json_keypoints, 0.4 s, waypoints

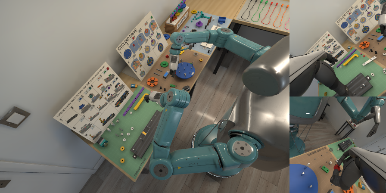R 545 -85 107, 1 0 -100, -26 97 0, 6, tips 18 31 106, 19 61 108, 6 45 63. L 483 203 226, 0 0 -100, -100 0 0, 96, tips 15 12 123, 21 -106 124, 4 -106 125. Base. Camera 286 461 916, 36 -33 -87, -82 -55 -13
{"right": {"points": [544.1, -85.1, 227.4, 548.8, -98.0, 107.5, 541.9, -72.4, 107.4], "thumb": [18.2, 31.5, 106.3], "index": [18.7, 61.2, 108.1], "middle": [6.3, 44.7, 63.0]}, "left": {"points": [482.9, 203.8, 346.0, 425.2, 203.3, 225.9, 541.2, 203.4, 226.1], "thumb": [15.2, 12.0, 123.1], "index": [21.2, -105.7, 124.2], "middle": [4.1, -106.2, 125.3]}, "base": [0.0, 0.0, 0.000]}

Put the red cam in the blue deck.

{"right": {"points": [522.3, -173.0, 218.2, 527.8, -182.0, 98.2, 517.7, -164.7, 98.1], "thumb": [18.1, 33.6, 104.9], "index": [19.0, 57.1, 106.4], "middle": [6.3, 44.2, 63.6]}, "left": {"points": [482.9, 203.7, 346.0, 425.1, 203.3, 225.9, 541.1, 203.4, 226.1]}, "base": [-0.1, -0.2, 0.000]}
